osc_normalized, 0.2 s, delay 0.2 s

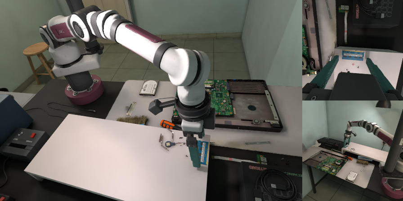R 461 379 96, 5 10 -99, 89 -46 0, 80. Camera 688 275 513, -72 2 -69, 17 98 -14

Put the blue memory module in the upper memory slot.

[0.000, 0.000, -0.044, 0.000, 0.000, 0.000, -1.00]
